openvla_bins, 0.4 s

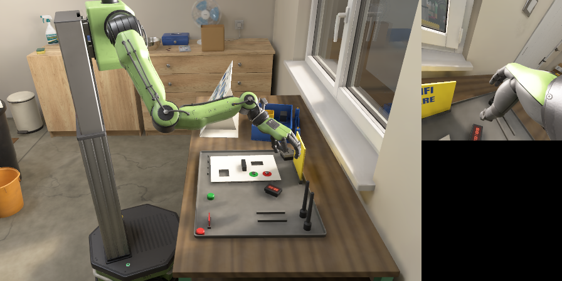R 268 40 1204, 32 84 44, 66 13 -74, 73, tips 15 2 124, 23 88 125, 6 92 125, -10 40 66. Base. Camera 825, -2 -87 -49

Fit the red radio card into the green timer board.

113 179 106 115 105 99 102 128 139 128 128 115 128 128 116 128 128 128 128 128 128 128
